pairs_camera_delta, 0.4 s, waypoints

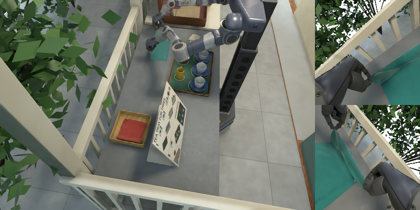R -5 -656 1878, -4 59 81, -94 25 -23, 0, tips 16 40 123, 17 55 124, 7 45 63, -10 43 56, -22 42 51. L -56 -434 1724, -10 57 82, 98 19 -1, 0, tips 16 -39 123, 16 -55 124, 7 -45 63, -10 -43 56, -22 -42 51. Base. Camera 1270, 0 -57 -82

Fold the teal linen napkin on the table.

R: position x=-15 y=-3 z=+0 rotation rx=+0.0 ry=-0.4 rz=+0.2 thumb thumb_x=+0 thumb_y=+5 thumb_z=-2 index index_x=+0 index_y=-5 index_z=-2 middle middle_x=+0 middle_y=+0 middle_z=+1 ring ring_x=+0 ring_y=+0 ring_z=+0 little little_x=+1 little_y=+0 little_z=+1 | L: position x=-15 y=-4 z=-1 rotation rx=+0.0 ry=-0.3 rz=+0.3 thumb thumb_x=+0 thumb_y=-4 thumb_z=-1 index index_x=+1 index_y=+4 index_z=-2 middle middle_x=+0 middle_y=+0 middle_z=+0 ring ring_x=+0 ring_y=+0 ring_z=+0 little little_x=+0 little_y=+0 little_z=+0 | base forward=+0 left=+0 turn_left=+0.0
